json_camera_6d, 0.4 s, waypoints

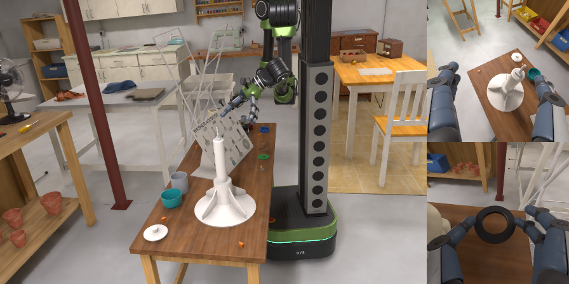R -6 -167 2297, -82 48 31, 4 -50 87, 76, tips 0 -48 145, 12 54 146, -12 36 149. L 93 -98 1257, -47 85 -23, -69 -19 69, 126, tips 0 75 145, 12 -74 147, -12 -74 147. Base. Camera 852, -10 -91 -41
{"right": {"position": [-0.006, -0.167, 2.297], "rotation": [-0.568, -0.724, -0.391, 0.037, -0.497, 0.867], "gripper": 0.076, "thumb": [0.000, -0.048, 0.145], "index": [0.012, 0.054, 0.146], "middle": [-0.012, 0.036, 0.149]}, "left": {"position": [0.093, -0.098, 1.257], "rotation": [-0.546, -0.489, -0.680, -0.694, -0.191, 0.695], "gripper": 0.126, "thumb": [0.000, 0.075, 0.145], "index": [0.012, -0.074, 0.147], "middle": [-0.012, -0.074, 0.147]}, "base": [0.000, 0.000, 0.000]}

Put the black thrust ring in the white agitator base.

{"right": {"position": [-0.045, -0.280, 2.188], "rotation": [-0.560, -0.712, -0.424, -0.070, -0.469, 0.880], "gripper": 0.061, "thumb": [0.000, -0.037, 0.145], "index": [0.012, 0.054, 0.147], "middle": [-0.012, 0.016, 0.145]}, "left": {"position": [0.093, -0.098, 1.257], "rotation": [-0.545, -0.489, -0.681, -0.693, -0.193, 0.694], "gripper": 0.126, "thumb": [0.000, 0.075, 0.145], "index": [0.012, -0.074, 0.147], "middle": [-0.012, -0.074, 0.147]}, "base": [0.000, 0.000, 0.000]}
